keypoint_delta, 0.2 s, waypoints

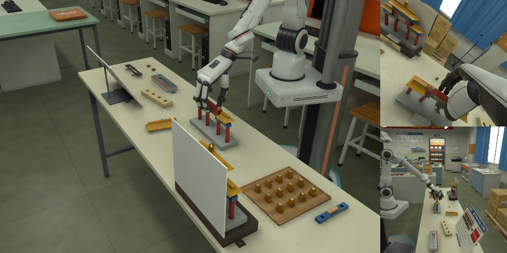R 76 651 1228, -1 100 -4, -87 -3 -49, 34, tips 22 39 177, 34 94 178, 8 94 178, -14 59 88, -30 56 80. Base. Camera 781, -1 52 86, 100 2 0

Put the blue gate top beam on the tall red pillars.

R499485500504500502497500497t500500500i500500500m500500500r500500502l500500502 B500500500
